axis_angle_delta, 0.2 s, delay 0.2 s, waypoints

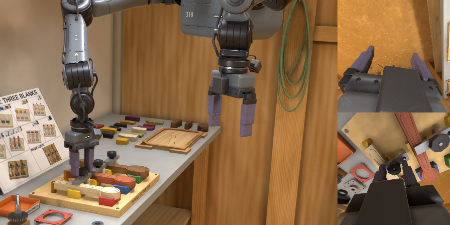R 440 -124 959, 0 0 -100, -97 -22 0, 42. L 317 378 1194, 0 0 -100, 0 -100 0, 94. Base. Camera 1069 1159 1456, -58 -78 -22, -81 59 4

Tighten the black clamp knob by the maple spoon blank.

right position: 0.1 0.1 0.0; rotation: 0.18 -0.03 -0.98 0.5; gripper: 0.0
left position: 0.0 0.0 0.0
base: 0.0 0.0 0.0
